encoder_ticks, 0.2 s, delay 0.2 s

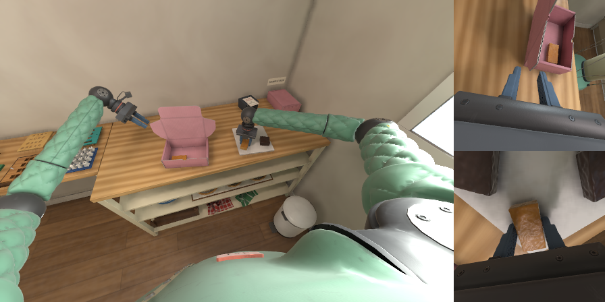R joints 60 53 -79 103 69 -80 83, 736 -300 29, 1 0 -100, -55 -83 -1, 44. L joints 52 37 -41 80 97 -95 -67, 865 234 191, -19 -64 -74, -98 18 9, 30. Torso joints 806. Base. Head -15 49. Camera 141 -21 711, 63 -17 -76, -26 -97 0
2733,2651,1145,3219,2833,1134,2997,44,2635,2469,1578,2956,3150,972,1291,30,806,0,0,2048,1878,2605

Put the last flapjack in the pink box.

2756,2660,1164,3246,2857,1097,2991,42,2635,2470,1579,2957,3150,973,1292,30,806,0,0,2048,1880,2605
